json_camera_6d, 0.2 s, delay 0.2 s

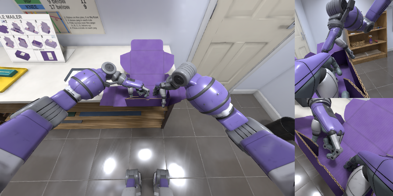R 64 7 547, -8 79 61, -38 -59 71, 90, tips 16 -4 124, 21 101 125, 4 101 126, -13 102 122. L -34 6 553, 31 81 50, -95 26 16, 26, tips 15 -19 106, 16 -75 107, 6 -44 74, -10 -40 66. Base. Head 0 56. Camera 491, 0 -56 -83
{"right": {"position": [0.064, 0.007, 0.547], "rotation": [-0.923, 0.175, -0.343, -0.377, -0.593, 0.712], "gripper": 0.090, "thumb": [0.016, -0.004, 0.124], "index": [0.021, 0.101, 0.125], "middle": [0.004, 0.101, 0.126], "ring": [-0.013, 0.102, 0.122]}, "left": {"position": [-0.034, 0.006, 0.553], "rotation": [-0.001, 0.528, -0.849, -0.952, 0.260, 0.163], "gripper": 0.026, "thumb": [0.015, -0.019, 0.106], "index": [0.016, -0.075, 0.107], "middle": [0.006, -0.044, 0.074], "ring": [-0.010, -0.040, 0.066]}, "base": [0.000, 0.000, 0.000], "head": [0.001, 0.978]}

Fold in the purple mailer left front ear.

{"right": {"position": [0.067, 0.018, 0.552], "rotation": [-0.925, 0.166, -0.343, -0.375, -0.554, 0.743], "gripper": 0.088, "thumb": [0.015, -0.003, 0.125], "index": [0.021, 0.101, 0.125], "middle": [0.003, 0.096, 0.128], "ring": [-0.013, 0.102, 0.121]}, "left": {"position": [-0.056, -0.016, 0.561], "rotation": [0.083, 0.524, -0.848, -0.897, 0.410, 0.166], "gripper": 0.026, "thumb": [0.016, -0.019, 0.106], "index": [0.016, -0.075, 0.108], "middle": [0.006, -0.044, 0.074], "ring": [-0.010, -0.040, 0.065]}, "base": [0.000, 0.000, 0.000], "head": [0.001, 0.978]}
